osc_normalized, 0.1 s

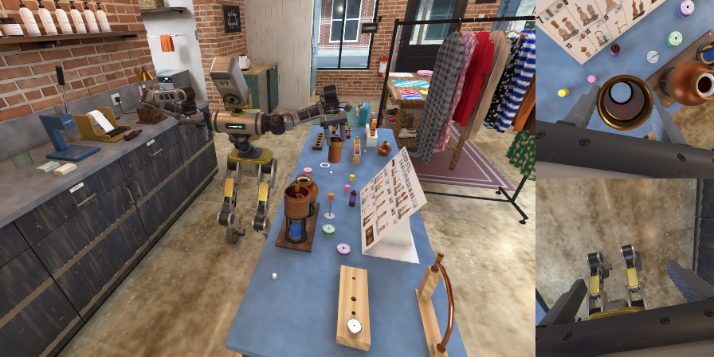R 315 -134 281, 0 0 -100, 0 -100 0, 110. L 278 538 290, 27 21 -94, 62 -78 0, 66. Base. Camera 1384 528 751, -83 -23 -51, -25 97 -4

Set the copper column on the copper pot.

[0.000, 0.000, 0.000, 0.000, 0.000, 0.000, -1.00, 0.044, -0.041, 0.014, 0.000, -0.001, -0.028, -0.03, 0.000, 0.000, 0.000]
